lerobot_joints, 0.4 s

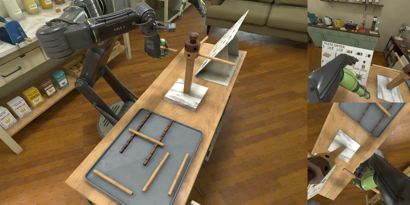R joints 102 74 -96 124 107 -70 153, 395 -195 1068, 23 85 -47, -12 -46 -88, 8, tips 15 31 125, 24 54 126, 6 54 126, -10 43 57, -22 41 52. L joints -45 141 53 130 54 -46 143, 465 54 1141, 21 -62 -76, -95 -31 -1, 96, tips 15 12 123, 21 -106 124, 4 -106 125, -13 -107 122, -28 -104 102. Torso joints 458. Base. Camera 589 -935 1486, -24 67 -70, 95 30 -3
{"right_j1.pos": 102.4, "right_j2.pos": 74.4, "right_j3.pos": -96.2, "right_j4.pos": 124.4, "right_j5.pos": 106.5, "right_j6.pos": -70.3, "right_j7.pos": 153.4, "right_grip.pos": 8, "right_thumb_x.pos": 14.7, "right_thumb_y.pos": 31.0, "right_thumb_z.pos": 124.8, "right_index_x.pos": 23.9, "right_index_y.pos": 53.6, "right_index_z.pos": 125.6, "right_middle_x.pos": 6.1, "right_middle_y.pos": 53.8, "right_middle_z.pos": 125.6, "right_ring_x.pos": -9.9, "right_ring_y.pos": 42.9, "right_ring_z.pos": 56.9, "right_little_x.pos": -21.8, "right_little_y.pos": 41.5, "right_little_z.pos": 51.9, "left_j1.pos": -44.5, "left_j2.pos": 140.5, "left_j3.pos": 52.8, "left_j4.pos": 130.1, "left_j5.pos": 54.0, "left_j6.pos": -45.8, "left_j7.pos": 142.7, "left_grip.pos": 100, "left_thumb_x.pos": 15.0, "left_thumb_y.pos": 12.0, "left_thumb_z.pos": 123.1, "left_index_x.pos": 21.1, "left_index_y.pos": -105.7, "left_index_z.pos": 124.2, "left_middle_x.pos": 4.0, "left_middle_y.pos": -106.2, "left_middle_z.pos": 125.3, "left_ring_x.pos": -12.6, "left_ring_y.pos": -106.9, "left_ring_z.pos": 121.5, "left_little_x.pos": -28.2, "left_little_y.pos": -104.4, "left_little_z.pos": 102.2, "t1.pos": 458.0, "forward.pos": 0.0, "left.pos": 0.0, "turn_left.pos": 0.0}

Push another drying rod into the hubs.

{"right_j1.pos": 101.4, "right_j2.pos": 71.5, "right_j3.pos": -95.1, "right_j4.pos": 121.1, "right_j5.pos": 108.4, "right_j6.pos": -67.8, "right_j7.pos": 152.6, "right_grip.pos": 0, "right_thumb_x.pos": 15.3, "right_thumb_y.pos": 39.6, "right_thumb_z.pos": 122.3, "right_index_x.pos": 22.9, "right_index_y.pos": 49.3, "right_index_z.pos": 124.0, "right_middle_x.pos": 6.3, "right_middle_y.pos": 49.6, "right_middle_z.pos": 123.3, "right_ring_x.pos": -9.9, "right_ring_y.pos": 43.1, "right_ring_z.pos": 56.6, "right_little_x.pos": -21.3, "right_little_y.pos": 41.0, "right_little_z.pos": 52.3, "left_j1.pos": -44.5, "left_j2.pos": 140.5, "left_j3.pos": 52.9, "left_j4.pos": 130.1, "left_j5.pos": 54.0, "left_j6.pos": -45.8, "left_j7.pos": 142.7, "left_grip.pos": 100, "left_thumb_x.pos": 15.0, "left_thumb_y.pos": 12.0, "left_thumb_z.pos": 123.1, "left_index_x.pos": 21.1, "left_index_y.pos": -105.7, "left_index_z.pos": 124.2, "left_middle_x.pos": 4.0, "left_middle_y.pos": -106.2, "left_middle_z.pos": 125.3, "left_ring_x.pos": -12.6, "left_ring_y.pos": -106.9, "left_ring_z.pos": 121.5, "left_little_x.pos": -28.2, "left_little_y.pos": -104.4, "left_little_z.pos": 102.2, "t1.pos": 458.0, "forward.pos": 0.0, "left.pos": 0.0, "turn_left.pos": 0.0}
